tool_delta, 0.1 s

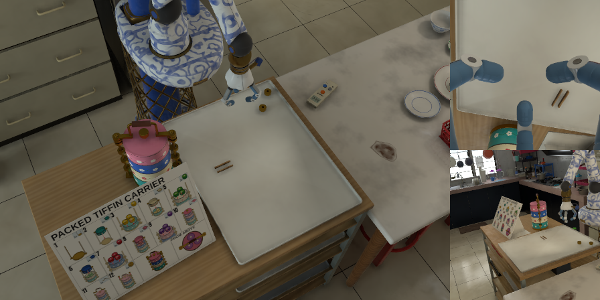R 39 1271 1039, 0 100 -1, 25 -1 -97, 46, tips 0 -31 133, 27 15 133, -27 15 133. Base. Camera 1419, -1 84 55, 100 1 0

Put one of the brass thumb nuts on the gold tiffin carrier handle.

R546482533500501497501t500500500i500500500m500500500
